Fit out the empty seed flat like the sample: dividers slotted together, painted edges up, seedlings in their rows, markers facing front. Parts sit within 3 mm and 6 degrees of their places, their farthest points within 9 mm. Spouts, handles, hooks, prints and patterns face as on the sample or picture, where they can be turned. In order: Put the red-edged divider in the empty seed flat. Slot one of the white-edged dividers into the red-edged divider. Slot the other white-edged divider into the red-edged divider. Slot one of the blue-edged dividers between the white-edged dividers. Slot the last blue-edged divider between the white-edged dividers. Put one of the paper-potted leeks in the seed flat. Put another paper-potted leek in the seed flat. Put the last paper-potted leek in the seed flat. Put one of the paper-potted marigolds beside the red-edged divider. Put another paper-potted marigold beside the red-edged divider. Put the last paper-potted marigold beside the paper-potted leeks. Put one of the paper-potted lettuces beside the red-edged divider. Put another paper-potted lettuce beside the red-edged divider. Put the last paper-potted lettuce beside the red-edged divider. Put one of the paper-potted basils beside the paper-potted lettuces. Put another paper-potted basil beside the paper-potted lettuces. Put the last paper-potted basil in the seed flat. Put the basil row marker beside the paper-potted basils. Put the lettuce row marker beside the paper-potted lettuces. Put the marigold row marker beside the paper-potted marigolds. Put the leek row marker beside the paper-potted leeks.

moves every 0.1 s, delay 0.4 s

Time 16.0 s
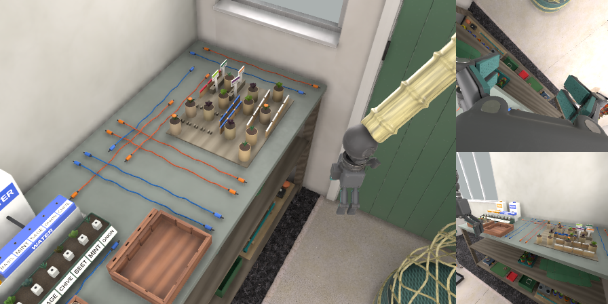C548 R586751437499600500500500400112e668611466

hold
B500500505
B500500518
R500500499 B500500536
R500500497 B500500550
B500500560
B500500564
B500500563
B500500555
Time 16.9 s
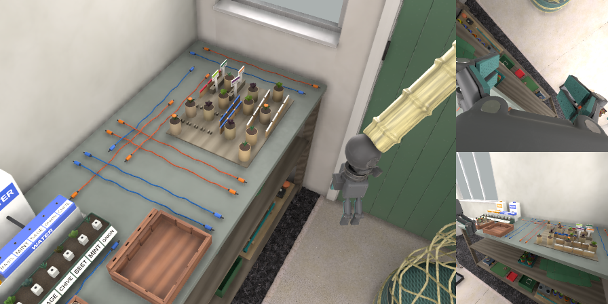C548 R586751421500600499510499400112e665611459

R500500500 B500500544
B500500528
R500500501 B500500511
R500499503 B503500502
B509500499
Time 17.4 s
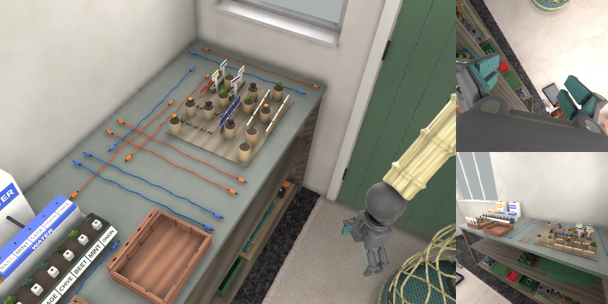C548 R593751387500600500531500405112e662611440

B515500499
B520500499
R499501499 B525500500
B530500500
B535500500
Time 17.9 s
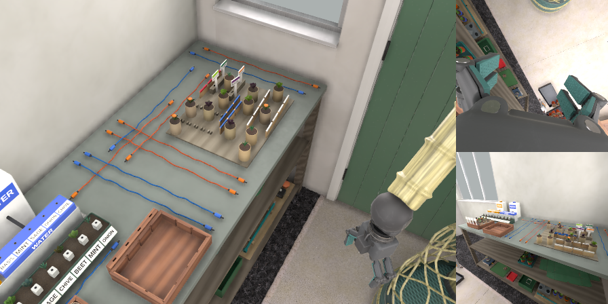C548 R591750383499600499533500406112e658611438

B541500500
B546500500
B550500500
B553500500
B557500500
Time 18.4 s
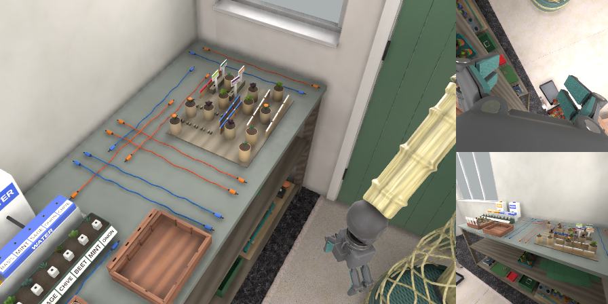C548 R574751377499600499533500406112e642611432

B562500500
B564500500
B565500500
B569500500
B569500500
